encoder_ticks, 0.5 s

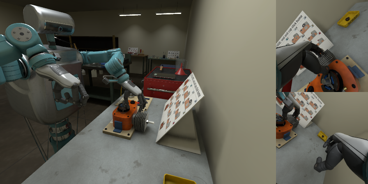R joints 98 69 -62 125 -106 90 -127, 476 -296 233, 0 0 -100, 100 -1 0, 27, tips 16 18 106, 16 76 108, 6 43 74. L joints 108 -1 -98 70 65 -74 77, 606 -60 131, -1 0 -100, -100 -1 1, 48, tips 14 -21 124, 24 -83 126, 6 -83 125. Torso joints 253. Base. Camera 779 -576 430, -26 89 -37, 96 29 3
3161,2837,1343,3471,841,3075,602,27,16,18,106,16,76,108,6,43,74,3274,2035,930,2843,2782,1206,2925,48,14,-21,124,24,-83,126,6,-83,125,253,0,0,2048

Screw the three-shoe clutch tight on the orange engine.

3161,2836,1342,3470,840,3074,602,27,16,18,107,16,76,108,6,43,74,3243,2035,984,2966,2715,1033,3108,62,17,-7,125,24,-84,126,7,-83,126,253,0,0,2048
